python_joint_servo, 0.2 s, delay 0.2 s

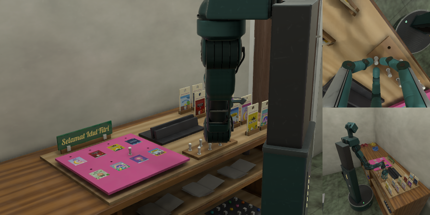R joints 70 23 101 -17 -87 -157, 210 -449 64, 0 0 -100, 13 99 0, 19, tips 0 -17 152, 16 9 152, -16 9 152. Torso joints 643. Base. Camera -239 1091 676, 40 -86 -30, -91 -41 -4
arm.servo_j([1.218, 0.404, 1.760, -0.304, -1.525, -2.745])
arm.gripper.move(0.019)
arm.move_thumb(0.000, -0.017, 0.152)
arm.move_index(0.016, 0.009, 0.152)
arm.move_middle(-0.016, 0.009, 0.152)
torso.move(0.643)
base.move(0.000, 0.000, 0.000)

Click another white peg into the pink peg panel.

arm.servo_j([1.218, 0.391, 1.741, -0.305, -1.494, -2.734])
arm.gripper.move(0.003)
arm.move_thumb(0.000, -0.009, 0.150)
arm.move_index(0.007, 0.004, 0.150)
arm.move_middle(-0.006, 0.004, 0.149)
